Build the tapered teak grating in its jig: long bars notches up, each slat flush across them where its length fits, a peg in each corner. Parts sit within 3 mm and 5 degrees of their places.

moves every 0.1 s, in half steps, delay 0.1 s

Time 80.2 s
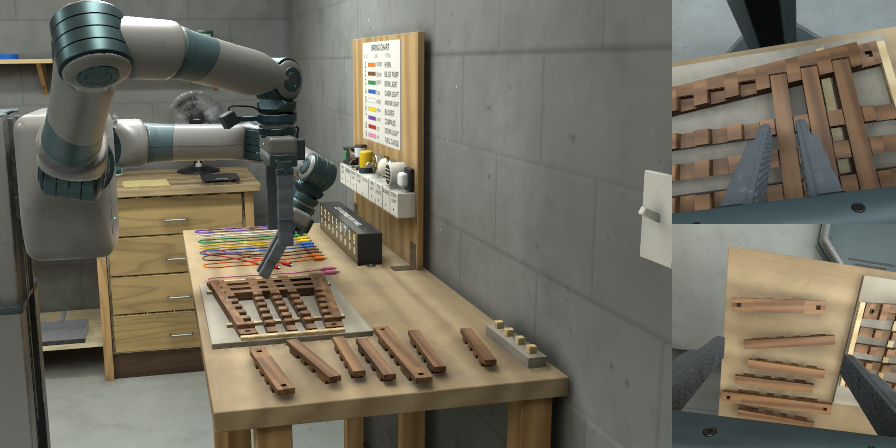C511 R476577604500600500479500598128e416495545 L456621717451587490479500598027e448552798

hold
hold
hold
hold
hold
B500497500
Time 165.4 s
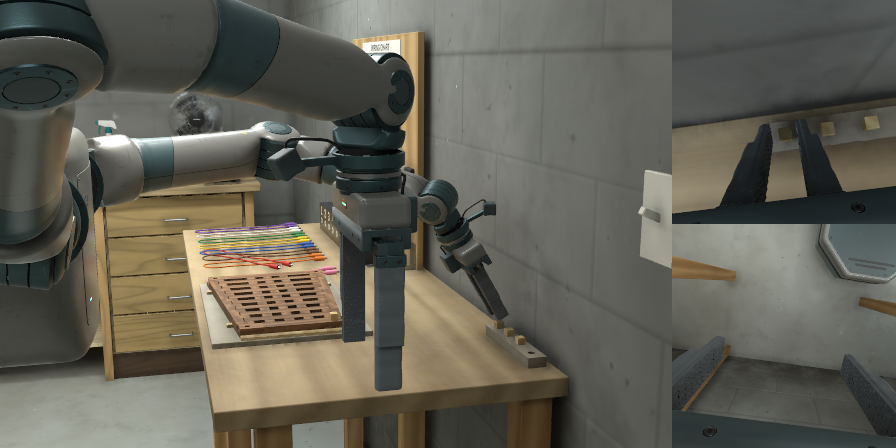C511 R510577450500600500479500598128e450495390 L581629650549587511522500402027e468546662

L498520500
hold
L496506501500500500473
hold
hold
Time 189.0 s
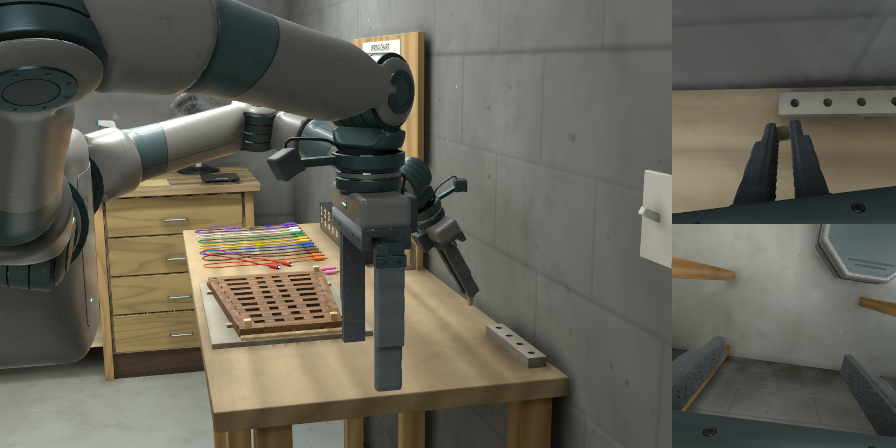C511 R509577450500600500479500598128e450495390 L561616654547586520539500408014e455531674

L361500596500462502500
L361500596500462502500e402494563
L359500597500460502500e398500561
L359500595500460502500e398506554
L359502595500460502500e392528554
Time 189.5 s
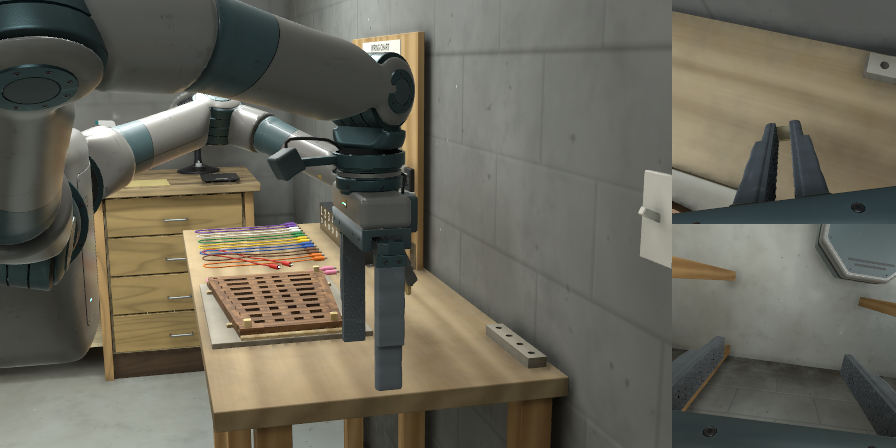C511 R510577450500600500479500598128e450495390 L531616674539586532563500422014e432530688

L361500594500460500500e383538552
L359500595500460500500e385534543
L359500595500460502500
L360498592500460502500
L360500592500460502500
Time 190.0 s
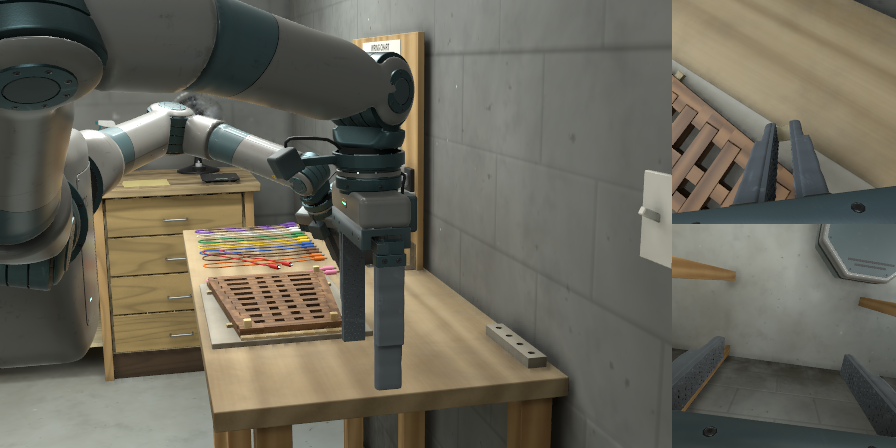C511 R509577450500600500479500598128e450495390 L501616694529586542583500444014e405537697

L360500592500460500500
L358500593500460500500
L358500591500460502500
L360498591500460502500
L361498588500460502500
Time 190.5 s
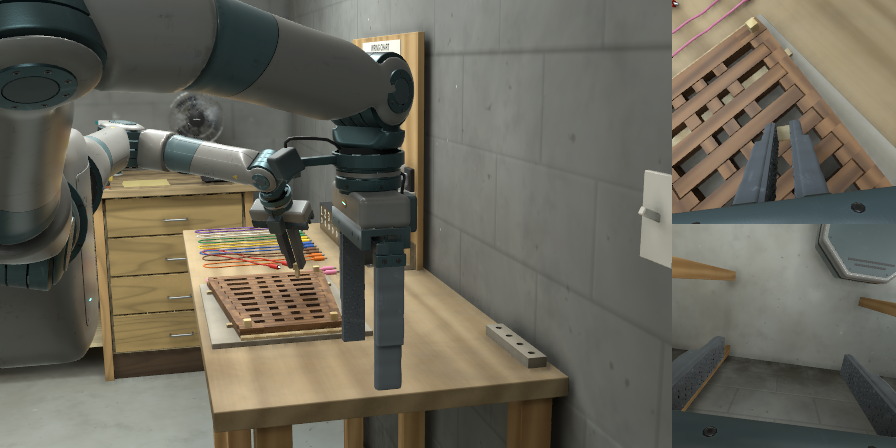C511 R509576450500600500479500598128e450495390 L471616714515587548596500470014e378547699

L362498590500460500500
L359498589500462500500
L359500589500464502500e401552475
L361504586502466501500
L371516579502464501500
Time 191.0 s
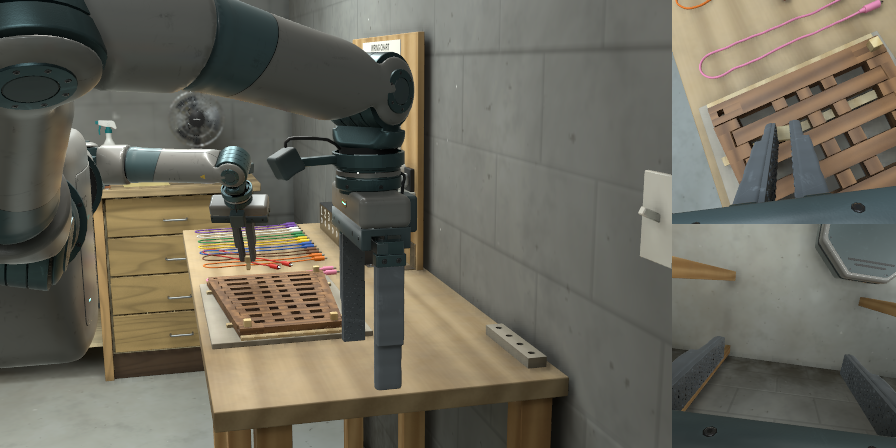C511 R509576450500600500479500598128e450495390 L441616734502587550600499498014e355557695

L385526570502464501500
L417534549500466502500
L450536529500472500500
L476524512
L490510502502492500500
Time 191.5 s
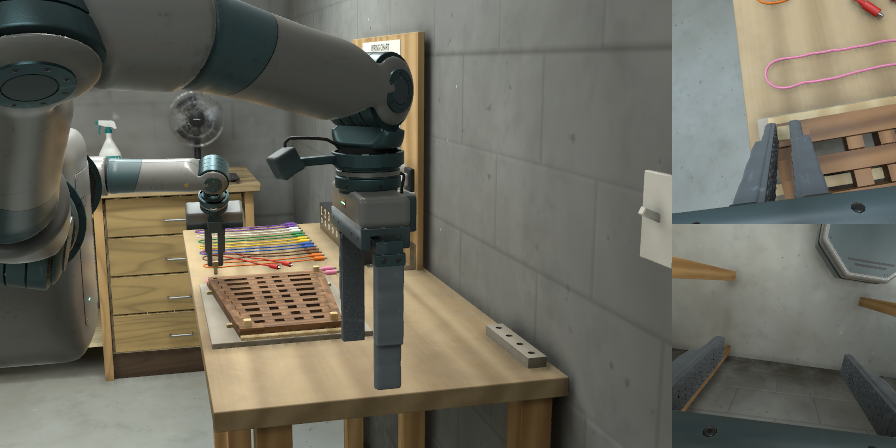C511 R510576450500600500479500598128e450495391 L425623744490587549598500520014e349561692

L496502499
hold
hold
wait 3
L499496496
L501496496
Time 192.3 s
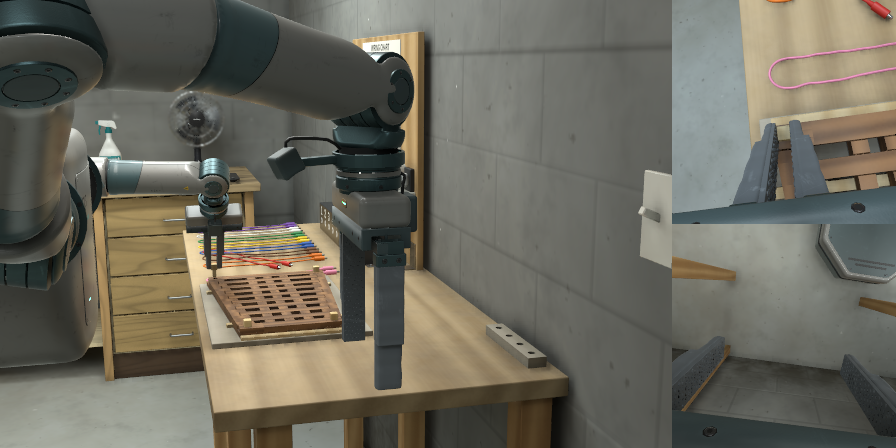C511 R510577450500600500479500598128e450495391 L425624744489586549598500521014e349560692

hold
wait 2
L498498499
L498502500
L499506502
L499508502
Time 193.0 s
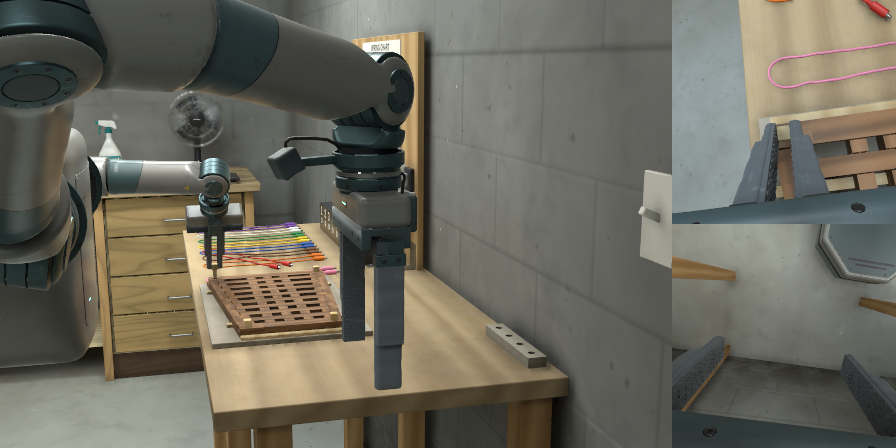C511 R509577450500600500479500598128e450495391 L425624744489586549598500521014e349560692

L498510500
L498510499
L500510498
L500510498
L500510498e500504500
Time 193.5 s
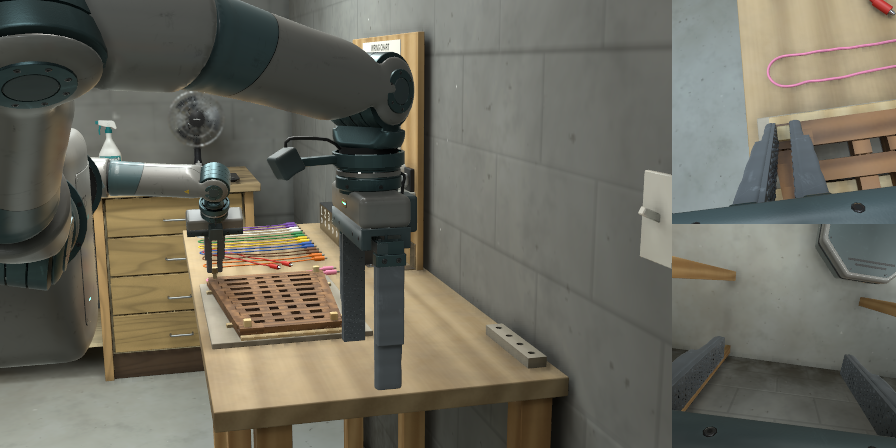C511 R509576450500600500479500598128e450495391 L425627744489586549598500521014e349560692

L498510499e502508500
L498510499
L498508499
L498510499
hold
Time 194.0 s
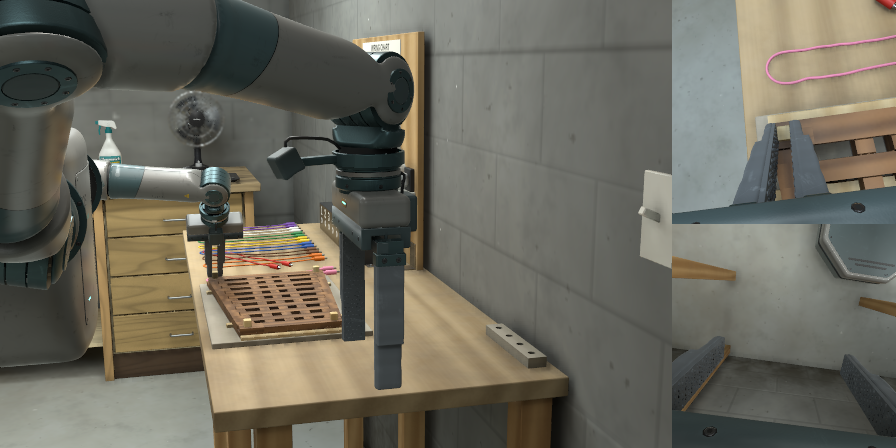C511 R510576450500600500479500598128e450494391 L425629744489586549598500521014e349561692

L500502498
hold
hold
L500500498500500500510
L498498499500500500506
hold
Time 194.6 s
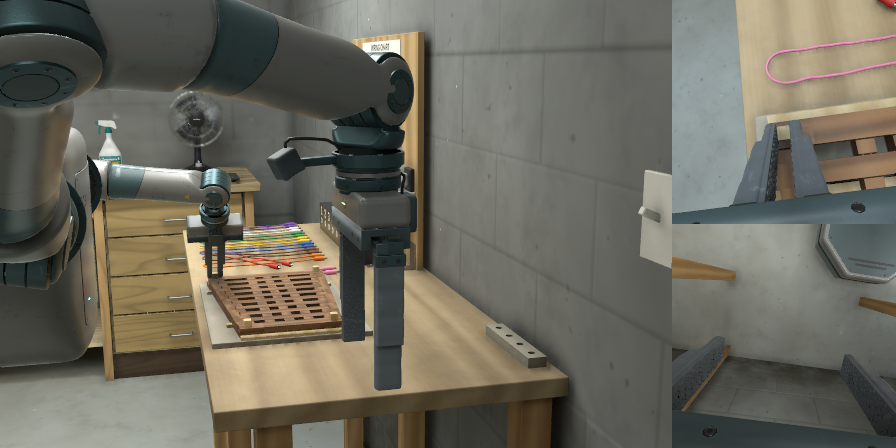C511 R510577450500600500479500598128e450494391 L425630744489586549598500522023e350561692

L498494499
hold
L500490498
L500476498
L502454500
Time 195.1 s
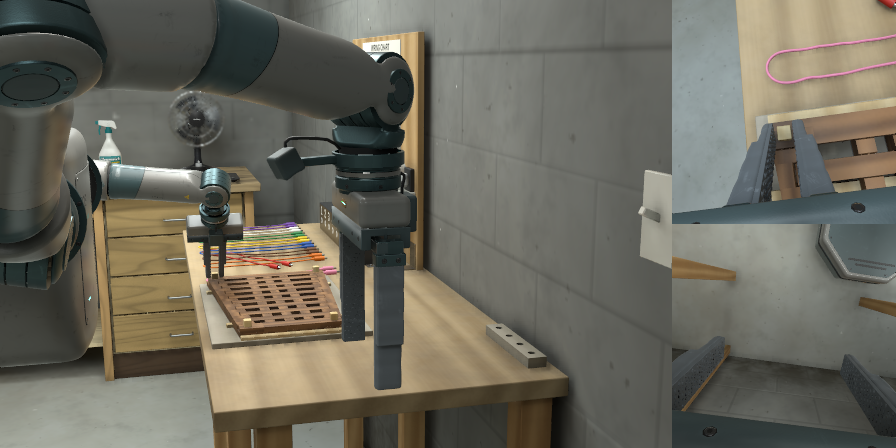C511 R509576450500600500479500598128e450494391 L425629744489586549598500521020e350561692

L513426501
L528406505500500500540
L556396511500500500540
L580400515500500500540
L595414518500500500540
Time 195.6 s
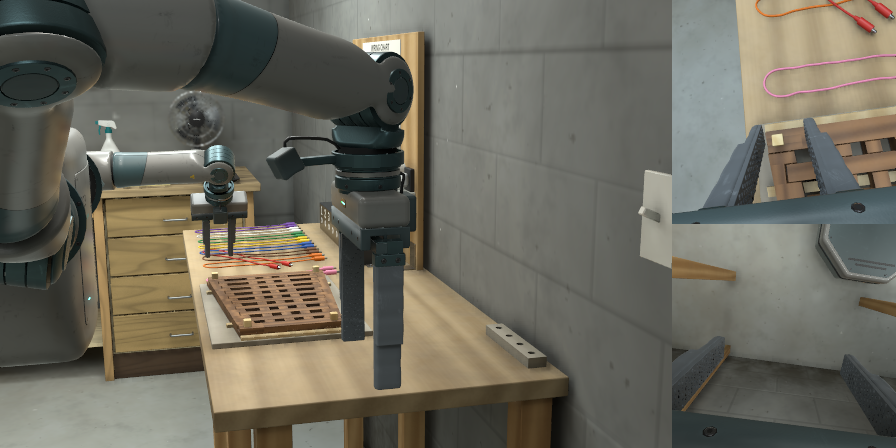C511 R509576450500600500479500598128e450494391 L431612746490586549598500521068e357556695

L593432516500500500540
L573452513502500500530
L552468510
L528482503
L511490501
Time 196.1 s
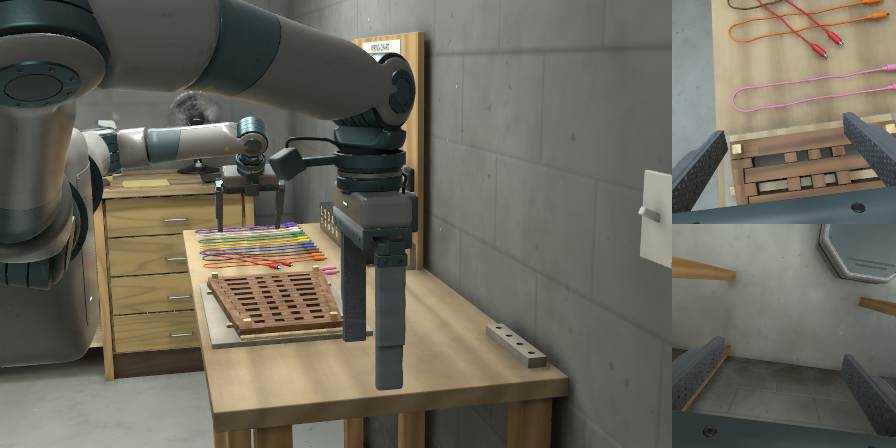C511 R510577450500600500479500598128e450495390 L448600749489586549598500521127e372548699

hold
L500498500500500500500
L500498498
hold
hold
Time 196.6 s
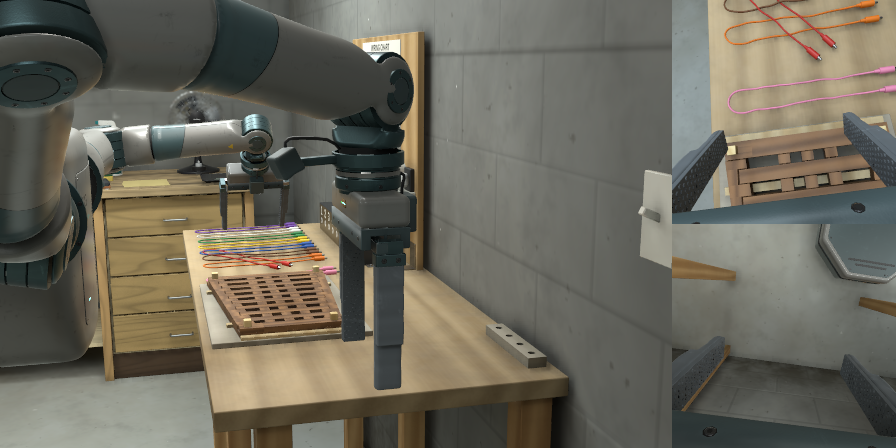C511 R509576450500600500479500598128e450495390 L449600749489586549598500521127e373547699

hold
hold
hold
hold
hold
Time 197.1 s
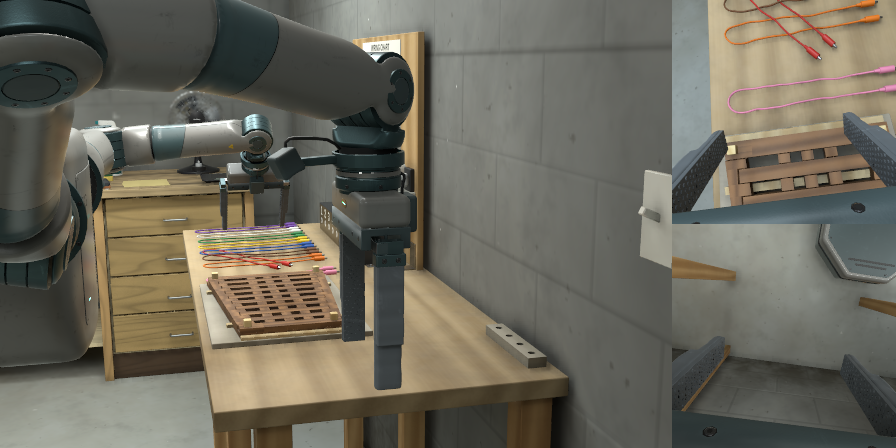C511 R509576450500600500479500598128e450495390 L449600749489586550598500521127e373547699

hold
hold
hold
hold
hold
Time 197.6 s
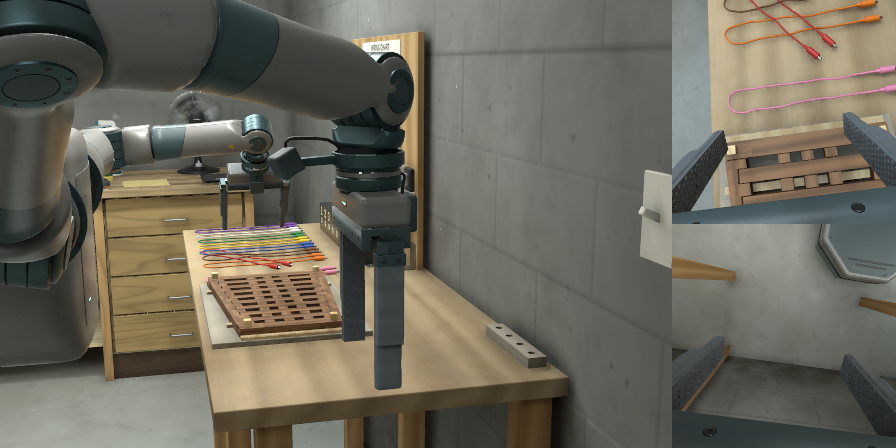C511 R510576450500600500479500598128e450495390 L449600749489586550598500521127e373547699

done
